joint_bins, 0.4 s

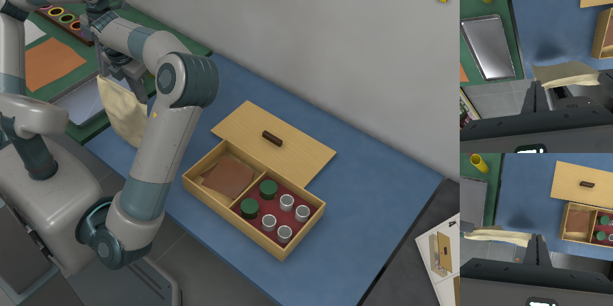R joints 150 9 -104 108 -44 74 85, 404 52 290, 19 0 -98, 2 -100 1, 2. L joints 130 46 -91 112 137 -107 -106, 407 229 290, -19 -1 -98, 2 -100 0, 2. Torso joints 525. Base. Camera -131 -754 1153, 48 42 -77, 65 -76 -1

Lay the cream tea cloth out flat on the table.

109 123 109 129 106 109 127 1 105 126 119 123 100 140 114 1 128 128 128 128
